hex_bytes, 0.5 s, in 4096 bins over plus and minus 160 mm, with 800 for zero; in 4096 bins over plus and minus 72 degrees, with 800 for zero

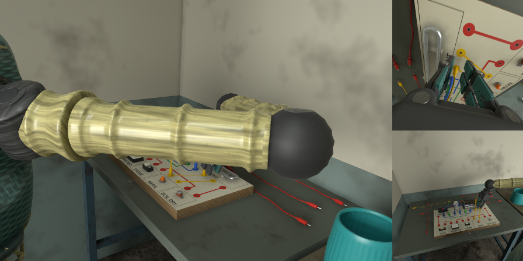R 76 483 1048, -18 95 26, -83 0 -56, 24. Base. Camera 566, 2 33 95, 100 -5 0

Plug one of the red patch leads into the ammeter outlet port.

8BF7E23AA7FF9C57EAC9C800800800
